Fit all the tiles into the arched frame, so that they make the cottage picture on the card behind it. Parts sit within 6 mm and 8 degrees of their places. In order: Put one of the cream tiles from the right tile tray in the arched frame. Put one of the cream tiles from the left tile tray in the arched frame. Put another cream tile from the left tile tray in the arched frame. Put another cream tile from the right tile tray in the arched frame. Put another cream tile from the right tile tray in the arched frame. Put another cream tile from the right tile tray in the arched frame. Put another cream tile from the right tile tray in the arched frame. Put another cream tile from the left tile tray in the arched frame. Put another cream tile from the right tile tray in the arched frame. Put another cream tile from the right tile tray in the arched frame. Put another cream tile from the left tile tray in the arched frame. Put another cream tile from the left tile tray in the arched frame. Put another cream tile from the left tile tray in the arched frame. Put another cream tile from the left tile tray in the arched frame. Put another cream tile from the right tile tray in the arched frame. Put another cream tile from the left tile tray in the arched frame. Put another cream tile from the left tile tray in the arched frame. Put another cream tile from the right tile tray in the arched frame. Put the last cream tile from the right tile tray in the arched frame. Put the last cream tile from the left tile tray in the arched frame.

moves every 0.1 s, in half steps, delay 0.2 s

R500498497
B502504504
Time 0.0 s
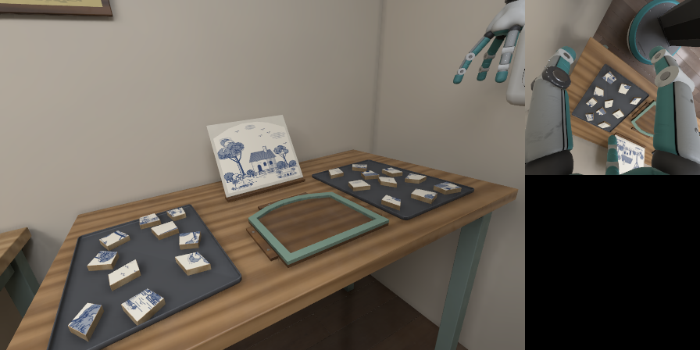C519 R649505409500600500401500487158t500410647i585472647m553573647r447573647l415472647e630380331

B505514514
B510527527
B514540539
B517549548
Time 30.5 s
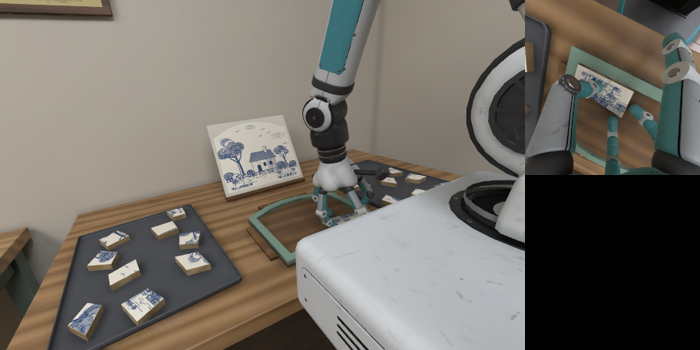C519 R547575383519598505402519508057t500464646i603466637m522530647r479529647l398467638e555425333

R465470496494476502500t500498500l496499496
R455482496493468504500
R451492498493464504500l497499497
R448496497493464504500l497499498
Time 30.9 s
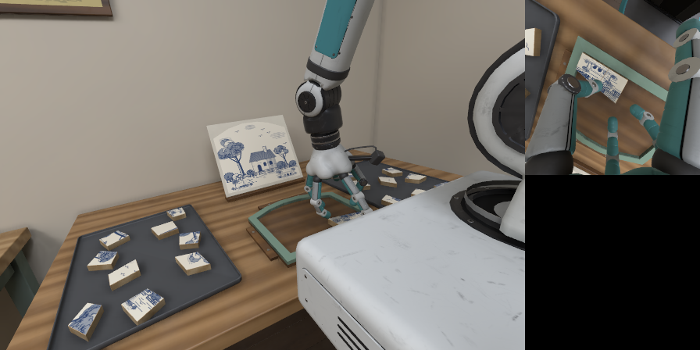C519 R542568382517598505402518496060t500462647i612463630m522531647r478531647l390464632e557423326

R446498499494464505500
R448500497494464505500l498499498
R448500497494464505500
R446498496494462505500
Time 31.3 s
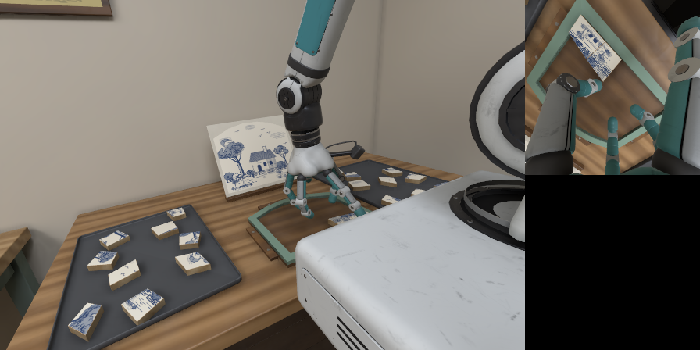C519 R530567382514599504406514468061t500461646i612463629m523531647r478531647l389464631e554423327

R448498497494462505500
R449498496495464507500
R449498496495464507500
R449498496497462505500
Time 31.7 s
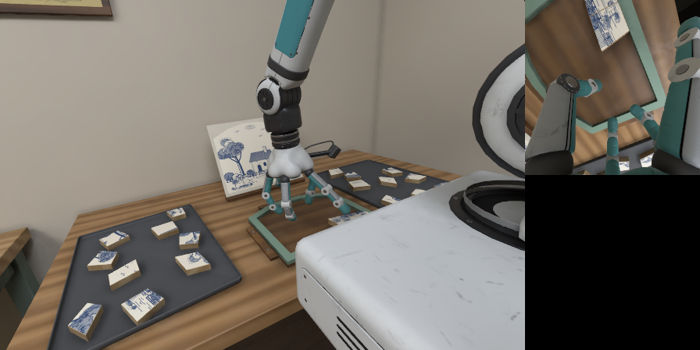C519 R517567381510599503419510442061t500461646i612463629m523531647r477531647l387463629e549425328

R446498496497462505500
R448498497497464505500
R449500496497464505500
R448498497498462507500
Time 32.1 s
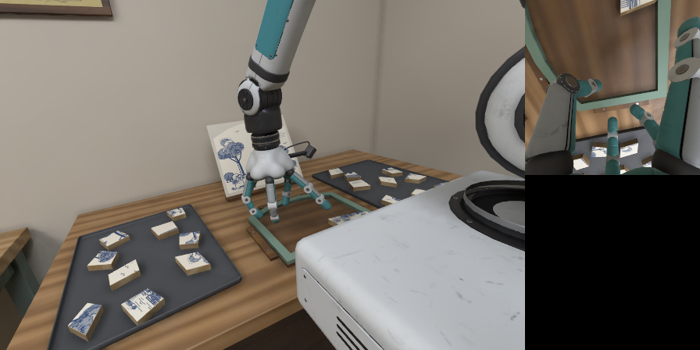C519 R505567380506600502439505421061t500461646i612463629m523531647r477531647l387463629e545426330

R448498497498464507500
R448498497498464504500
R446498496498462504500
R446498496500462503500
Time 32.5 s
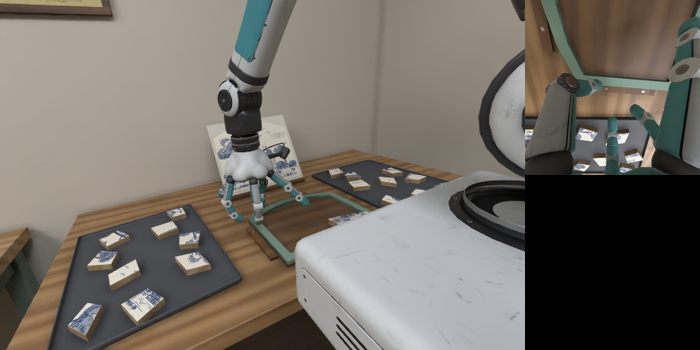C519 R493567380501600501464501407061t500461646i612463629m523531647r477531647l387463629e540428331

R446498496500464500500
R448498495500462500500
R446498496498462501500
R448500497500464503500
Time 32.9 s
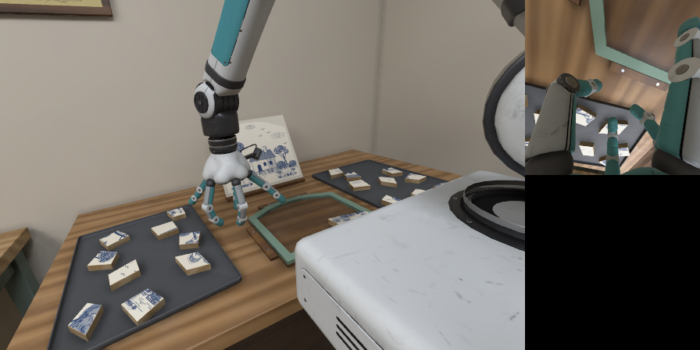C519 R480567379501600500492500400061t500461646i612463629m523531647r477531647l387463629e534431332

R448504497501464502500
R446506496500462500500
R448512495500462500500
R456516498500468503500
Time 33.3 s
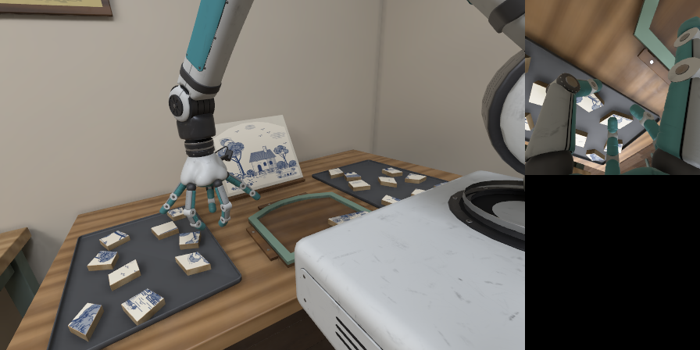C519 R468567378500600500520500402061t500461646i612463629m523531647r477531647l387463629e528435333

R466518497500476503500
R477516498500484500500
R487514498500490500500
R496508498
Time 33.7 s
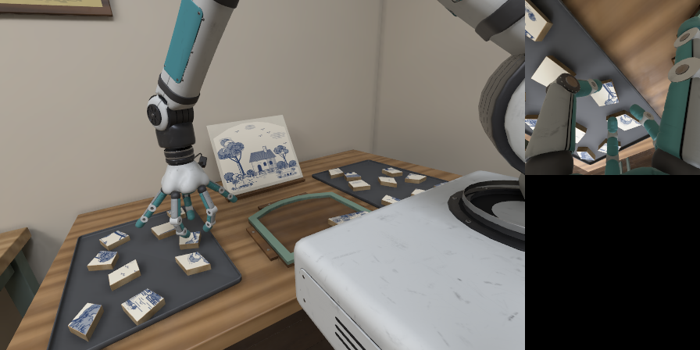C519 R457571378500600500544500410061t500461646i612463629m523531647r477531647l387463629e521440335

hold
hold
R499508498501500502500
R496520498
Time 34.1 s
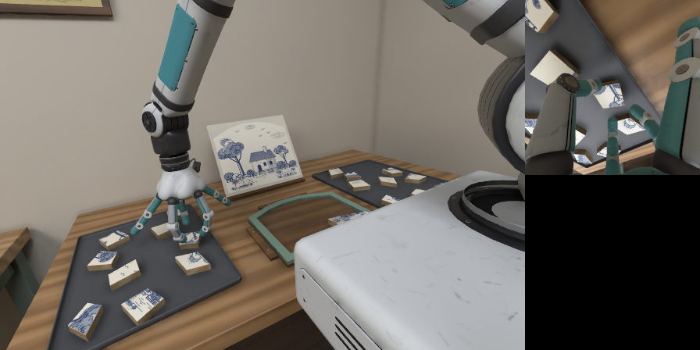C519 R455573377500600500548500412061t500461646i612463629m523531647r477531647l387463629e519442336

R499524498
R502522499t500501500m499498500r501498500
R503514500t500504500m497496500r503495500
R503506500m497496500
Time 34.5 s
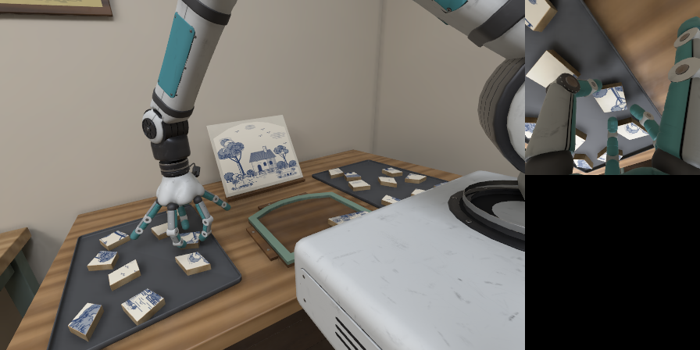C519 R454577377500600500548500412061t500461646i612463629m523531647r477531647l387463629e517444337

Rt500504500m497496500r503496500
R503500497t500504500m497496500r503496500
Rt500504500
Rt500501499m499499499r501498499
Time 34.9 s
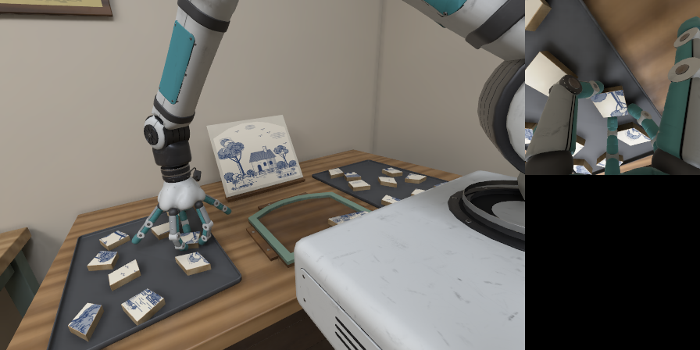C519 R454579377500600500548500412052t500465646i612463629m520527647r480527647l387463629e516445337

R503496500t500504498i497501502m497497498r503496498l502501502
R503492500t500506497i494502505m496495497r504495497l506502505
R503484500i494502505m496496498l507503506
R504468499500502500500t500506498i494502505l506502505
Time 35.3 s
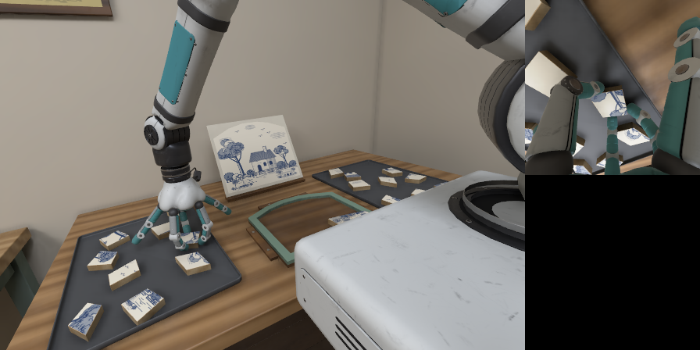C519 R454579377500600500548500412049t500466646i611464630m519525647r481526647l388463630e516445337

R507454499500504500500i494502505l506502505
R518450503500514500500i494502504l506502505
R529454504500524500500i494502504l506502504
R538466507500530500500i494502504
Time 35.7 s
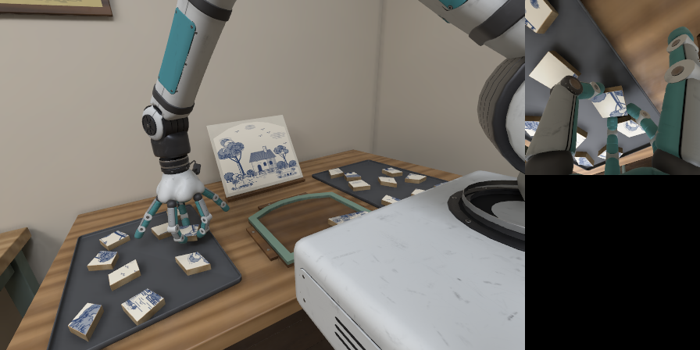C519 R455573377500600500547500412048t500467646i604466636m519525646r481525646l395466636e519442336

R543482508500536500500i494502504l503501502
R546492508500538500500i493502504l505501503
R545496506500538500500i493502504
R546498508500538500500
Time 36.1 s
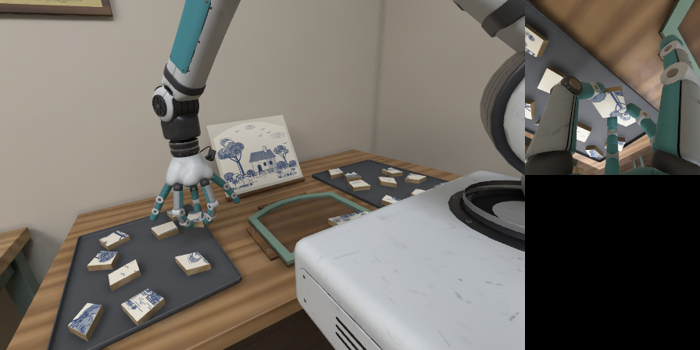C519 R462566379500600500526500403048t500467646i597468641m519525646r481525646l401468640e525437334

R545498509500536500500i496502502l502501501
R545498509500536500500
R546498508500538500500
R546498508500538500500l502501501
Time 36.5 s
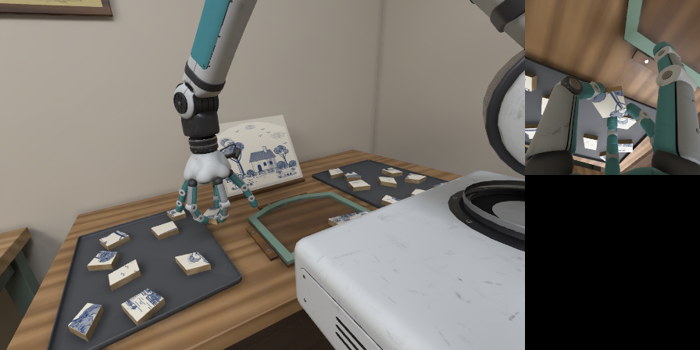C519 R472566381500600500497500400048t500467646i590470645m519525646r481525646l406469643e530434334

R545498506499536498500
R545498506499536498500
R546498508500538500500
R546498508500538500500
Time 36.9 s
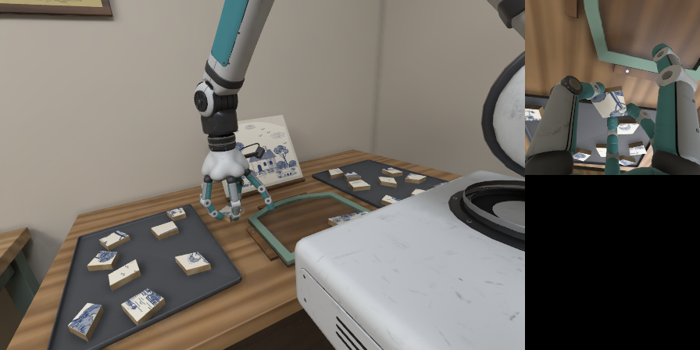C519 R482566383500600500469500405048t500467646i589471645m519525646r481525646l408470644e535432334

R546498508500538500500
R545498509499538498500
R543498508497536497500
R545498509497536497500
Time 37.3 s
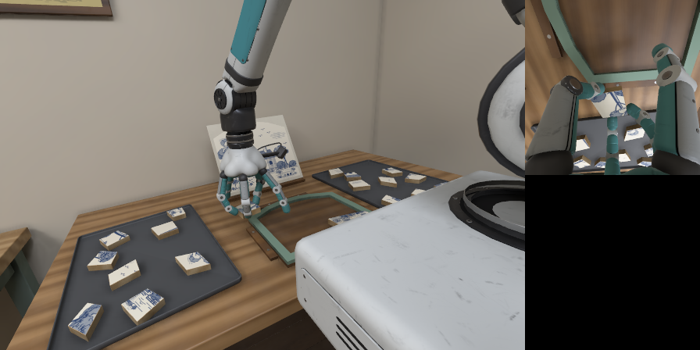C519 R491566385500600500442500418048t500467646i589471645m519525646r481525646l408470644e540430334

R546498508497536497500
R546498508497538497500
R545498509497538497500
R545498506497536497500
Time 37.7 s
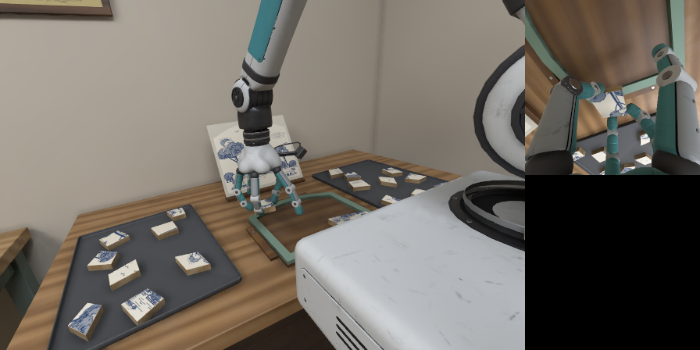C519 R501566387501600497422499438048t500467646i589471645m519525646r481525646l408470644e543429334

R545498506499536496500
R546498508499538496500
R545498509497538497500
R545498509496536495500
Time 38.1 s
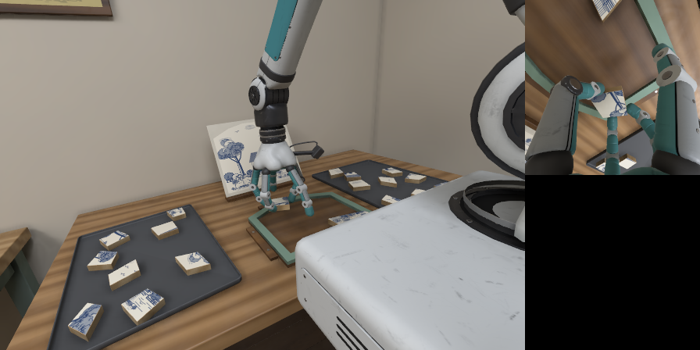C519 R510566389503600495407501463048t500467646i589471645m519525646r481525646l408470644e547428335

R546498508498536494500
R546498508499538496500
R545498506499538496500
R545498506499536493500
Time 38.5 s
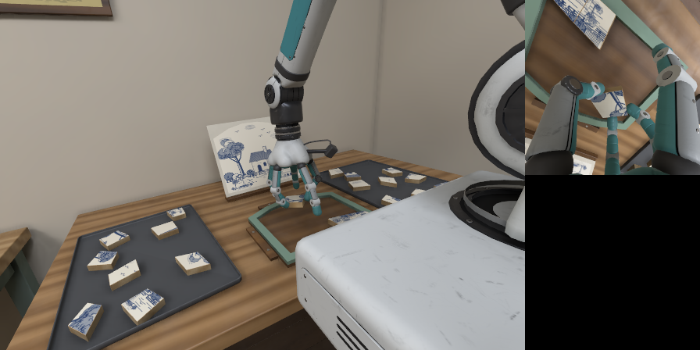C519 R520566391504600492400503491048t500467646i589471645m519525646r481525646l408470644e550428336

R545498509499536493500
R545500509499536496500
R545500509499536496500
R545498506499538493500
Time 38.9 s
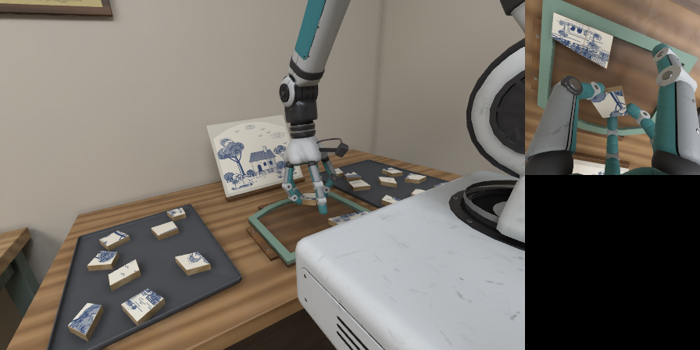C519 R529566393506599490402508519048t500467646i589471645m519525646r481525646l408470644e553427337

R545498506499538493500
R545498506499536493500
R545500509499536493500
R545504509499536493500
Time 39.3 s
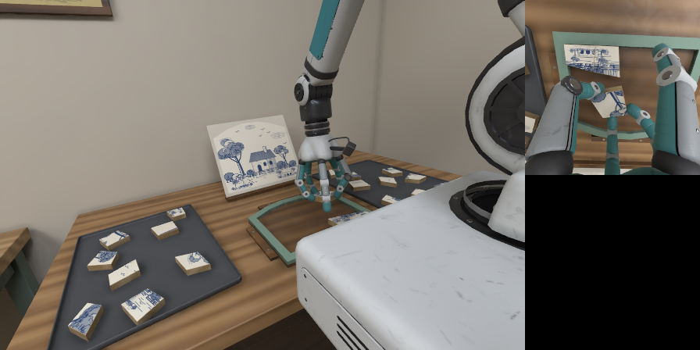C519 R539566395507599487412512546048t500467646i589471645m519525646r481525646l408470644e556427339

R543508508499536493500
R538512504500532494500
R531516502500524494500
R520520502500516494500
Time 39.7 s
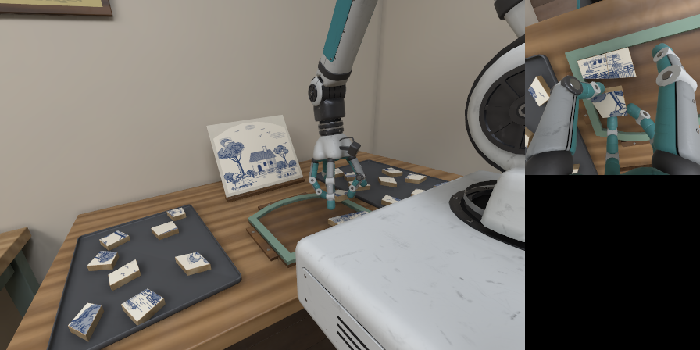C519 R548567397508598484429516569048t500467646i589471645m519525646r481525646l408470644e559428342

R511520501500508497500
R506512500
hold
hold
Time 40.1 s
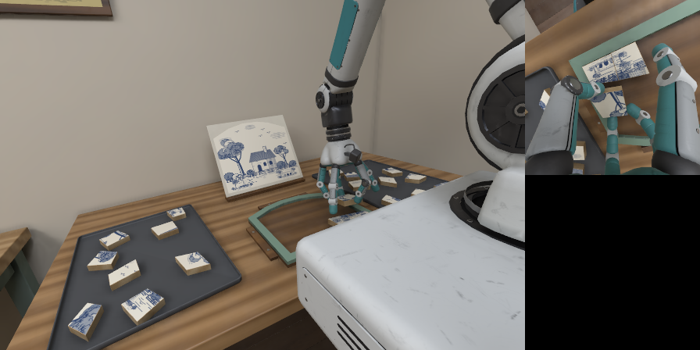C519 R553572397509598483440519578048t500467646i589471645m519525646r481525646l408470644e560430346

hold
R502498499501502502500
R500500500500502500500
R500506500497502497500
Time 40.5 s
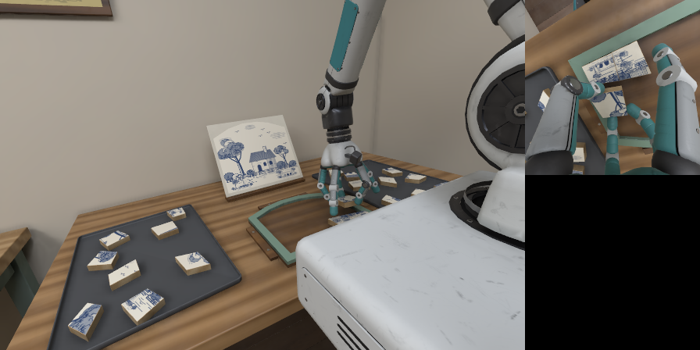C519 R553572398509598483440519577048t500467646i589471645m519525646r481525646l408470644e560431346

R498512501
R499518498499500498500
R500518497
R502512499m496498499r503494498l501500500
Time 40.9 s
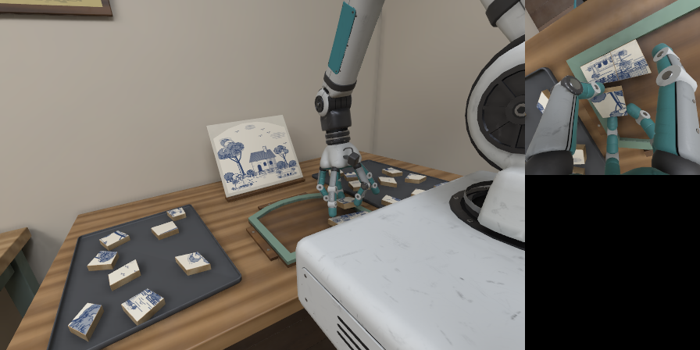C519 R553574398510598482441520578048t500467646i589471645m519525646r481525646l408470644e559432348

R506506498
R512502492l502500500
R512500492
R507498496
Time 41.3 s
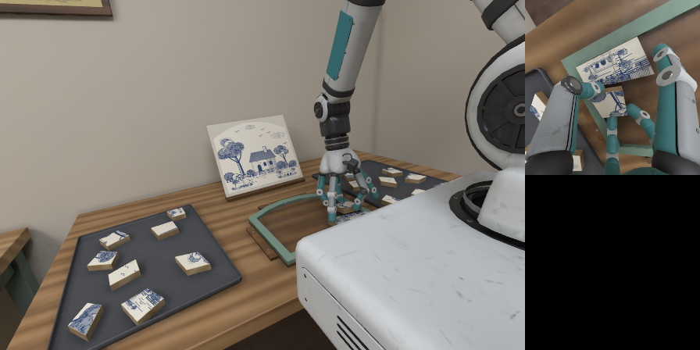C519 R553577398510598482441521578048t500467646i589471645m518525646r481525646l409470644e559433350

hold
hold
Rt500504499m497497499r503496498
Rt500501500m499499500r501499500
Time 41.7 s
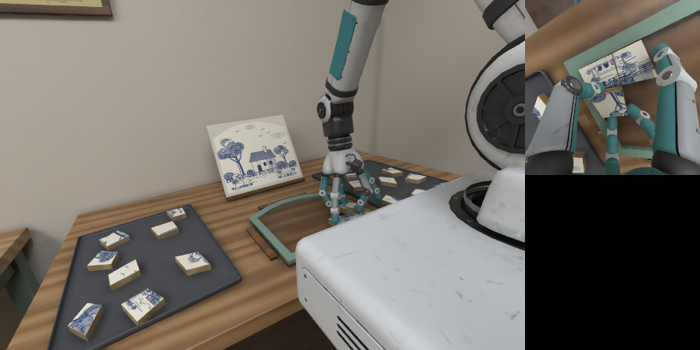C519 R554577397510598482441520578048t500467646i589471645m518525646r481525647l411470644e559433350

Rt500499500m500501500r500501500
Rm500501500
Rm500501500r499501500
Rt500499500m500501500
R502498499t500497500i502499499m502503500r498502500l499500499
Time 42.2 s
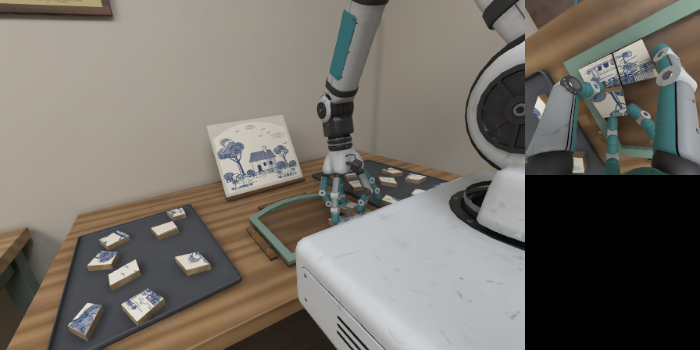C519 R554577397510598482441520578051t500466646i589471645m519526647r480527647l411470644e560433350

R502496499t500496500m502504500r498502500
R502492499t500498500i505498497m502504500r498503500l495498498
R503486497i512496493m502502500l490497495
R507476499500498500500i516495490l484495491
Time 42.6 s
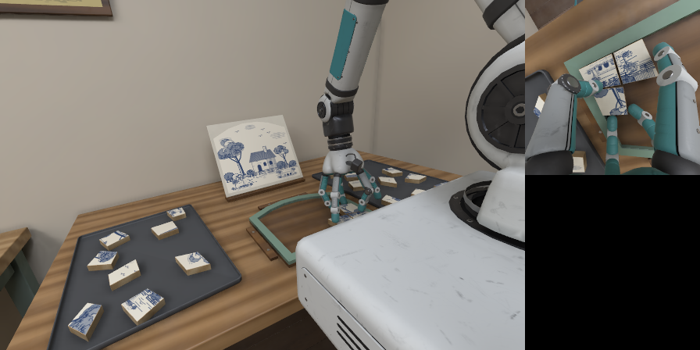C519 R554577397510598482441520578057t500463646i590471644m521529647r479529647l410470644e560433350

R518464503501496502500t500499501i515495490m501501500r499502500l487496492
R539462509504490505500t500496501i510497492m502503500r498503500l488497491
R560468515505484506500i507498494l494498494
R579478519505480506500l496499496
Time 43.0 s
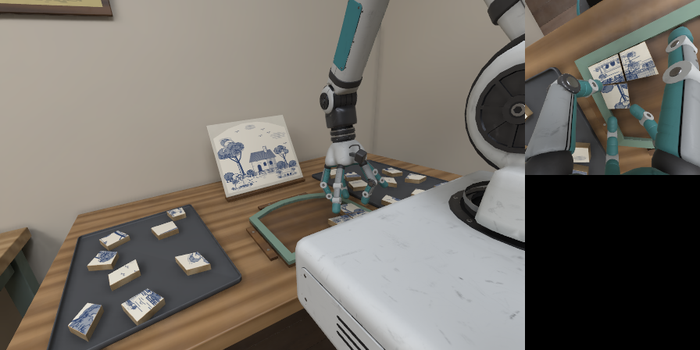C519 R559570398509598484437518576062t500461647i608465633m523531647r477531647l392465634e562429344

R593488523506476508500l496499496
R599494523508474509500l498499498
R599496523509474508500
R599498523510474505500l498499498
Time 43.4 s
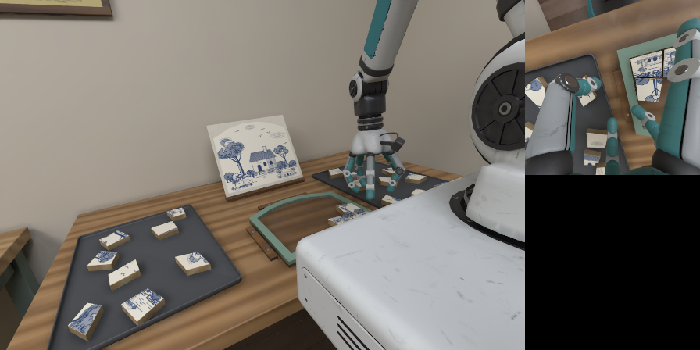C519 R575567403506599489426512566066t500459647i612464630m524533647r476533647l391465633e568428342

R596498523510474505500l496499496
R596500523510474505500
R597500525510474505500
R597502525507474502500l498499498
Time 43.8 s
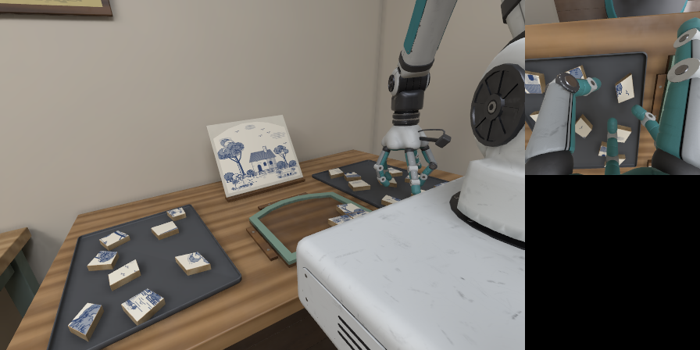C519 R596567408501600496414503551066t500459647i612464630m524533647r476533647l391465633e578429343

R596504523502474499500
R596510523500474497500
R592514524502474499500l496499496
R578516520500478500500
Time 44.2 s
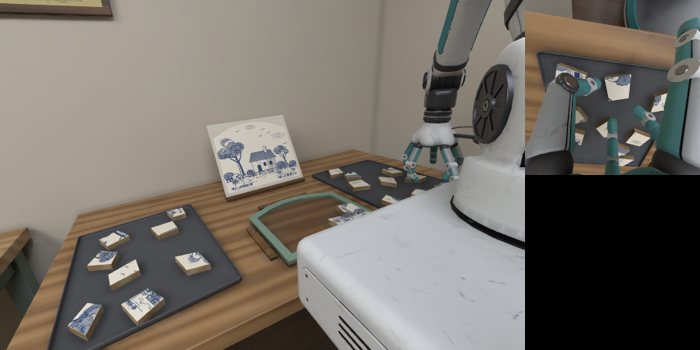C519 R621568415500600500405500530066t500459647i612464630m524533647r476533647l392465633e590435349

R563516515500484500500
R542516509502490499500l498499498
R521514503500494497500
R507506499
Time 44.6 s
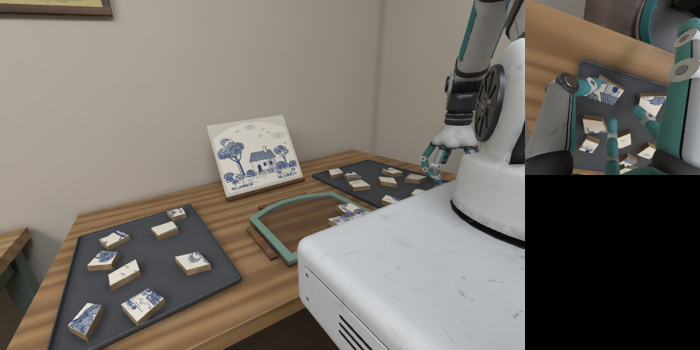C519 R634572419499600500402499518066t500459647i612464630m524533647r476533647l391465633e596440353

Rl496499496
hold
R499498498l497499498
hold
Rl496499496
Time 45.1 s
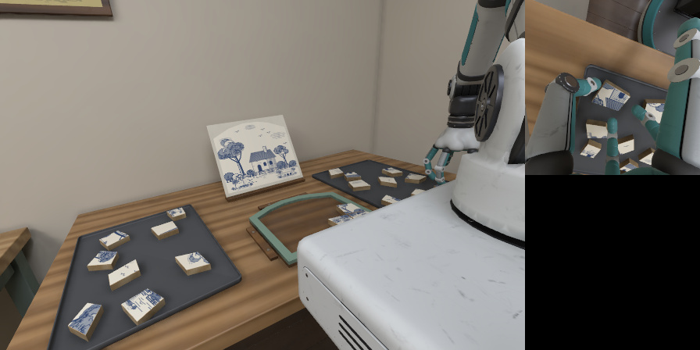C519 R636573419500600499401500516066t500459647i612464630m524533647r476533647l392465633e598442354

R496498498
hold
hold
hold
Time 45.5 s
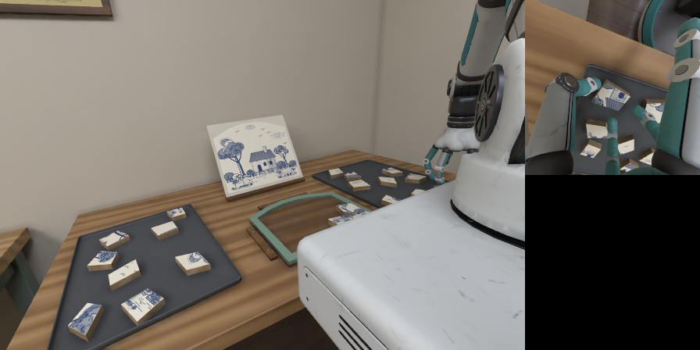C519 R636573419500600500401500516066t500459647i612464630m524533647r476533647l388464630e598442354

R499510498
R498522501501498502500
R498524501
R499520498t500503500m499498500r502498500
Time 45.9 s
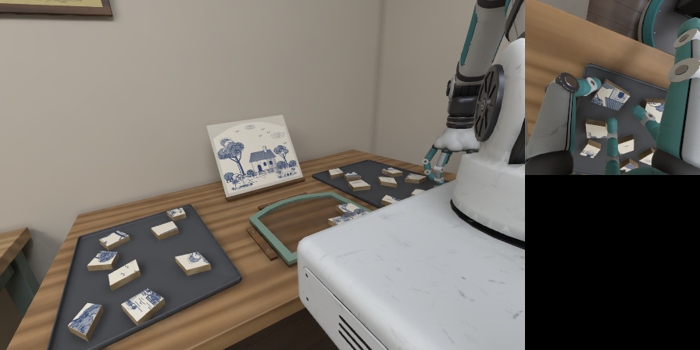C519 R635574419500600500401500516066t500459647i612464630m524533647r476533647l387464629e598442355

R500514497502502499500t500506500m497495500r504495500
R500508497t500506500
Rt500506500m497495500r504495500
Rt500503499m498498499r502498499
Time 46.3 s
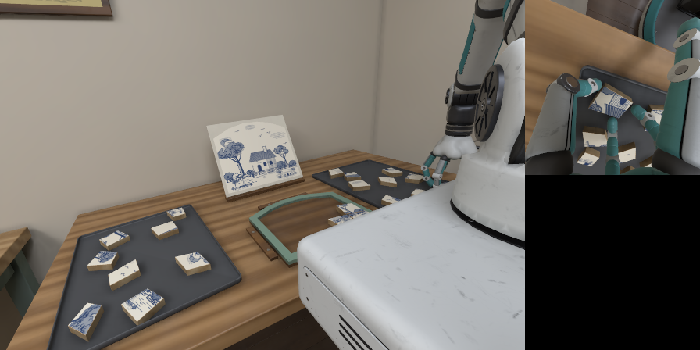C519 R635579420500600500401500516062t500462647i612464630m523532647r477531647l387464629e600444357

Rt500506498i497501503m497496498r503496498l503501503
Rt500507497i494502505m496495498r504495498l506502505
Rl506502505
R499492498t500507497i494502505m496495498r504495498l506502505
